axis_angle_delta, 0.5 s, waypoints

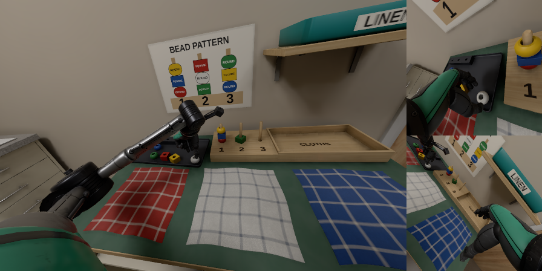R 515 -189 265, 9 0 -100, 74 67 7, 96, tips 15 -12 123, 21 106 124, 4 106 125, -13 107 122, -28 104 102. L 535 349 54, 0 0 -100, -49 -87 1, 44, tips 15 -17 124, 24 -76 126, 6 -76 125, -10 -41 66, -22 -39 59. Base. Head 32 17. Camera 200 49 381, 71 50 -50, 51 -85 -14

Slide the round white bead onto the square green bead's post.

right position: 0.0 0.0 0.0
left position: 0.1 0.0 -3.4; rotation: 0.00 0.03 1.00 3.5; gripper: 4.4; thumb: 0.0 0.0 0.0; index: 0.0 -0.1 0.0; middle: 0.0 0.0 0.0; ring: 0.0 0.0 0.0; little: 0.0 0.0 0.0
